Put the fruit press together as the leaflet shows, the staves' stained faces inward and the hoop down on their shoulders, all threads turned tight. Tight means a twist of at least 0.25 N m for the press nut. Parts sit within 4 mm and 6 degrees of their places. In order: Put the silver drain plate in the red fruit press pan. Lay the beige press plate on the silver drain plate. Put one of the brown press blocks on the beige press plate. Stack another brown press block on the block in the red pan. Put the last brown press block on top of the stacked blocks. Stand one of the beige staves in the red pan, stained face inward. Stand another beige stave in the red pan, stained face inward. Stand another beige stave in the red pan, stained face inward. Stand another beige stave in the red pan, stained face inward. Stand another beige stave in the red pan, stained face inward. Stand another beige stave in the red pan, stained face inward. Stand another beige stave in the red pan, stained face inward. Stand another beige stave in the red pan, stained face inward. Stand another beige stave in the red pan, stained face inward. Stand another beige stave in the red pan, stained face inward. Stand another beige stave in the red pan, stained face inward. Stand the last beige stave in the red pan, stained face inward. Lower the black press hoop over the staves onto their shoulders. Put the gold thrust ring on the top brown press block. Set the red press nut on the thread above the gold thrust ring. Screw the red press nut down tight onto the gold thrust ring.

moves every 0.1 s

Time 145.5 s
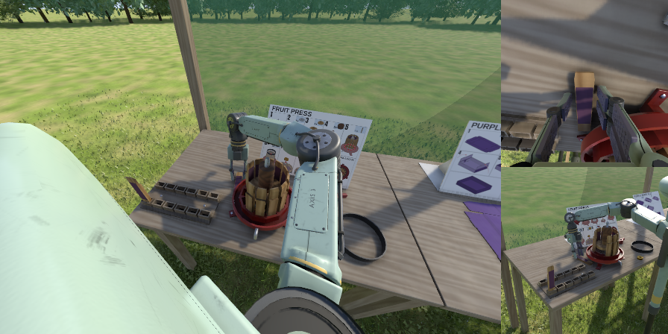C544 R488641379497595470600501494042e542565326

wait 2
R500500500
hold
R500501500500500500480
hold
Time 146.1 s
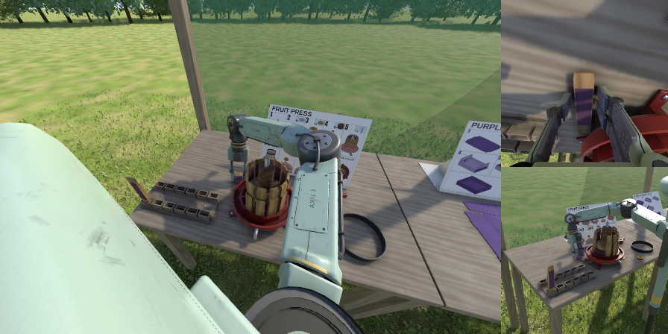C544 R488642378497595470600501494040e542565326

R500500500
hold
hold
hold
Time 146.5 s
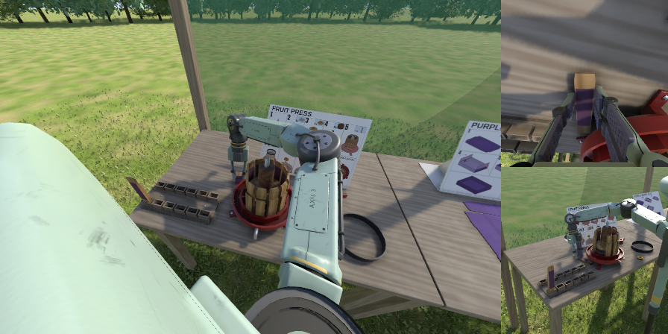C544 R488642378498595470600501494030e542565326

R500498500
R500489500
R499478500
R495469498504500500500
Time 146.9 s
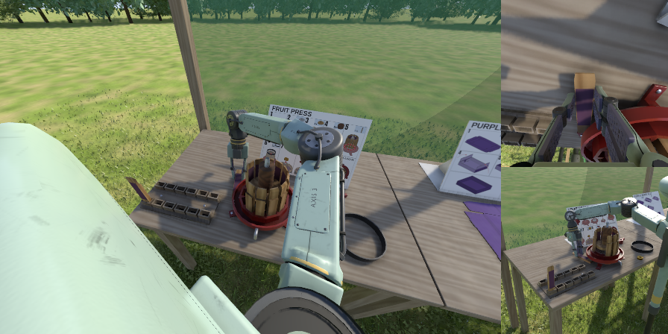C544 R488637378498595470600501494030e543563326

R490466497509501499500
R484465495514502498490
R480468493519502498500e511467485
R476470492522502498500e513476486
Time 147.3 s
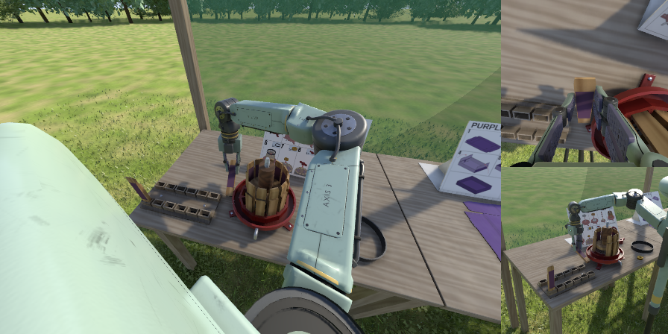C544 R481623376500600493600500491029e546551321

R475473491522502499500e512487490
R473475491522503499500e507495495
R472476491522503498500e501499499
R470477490523503497500e494502503
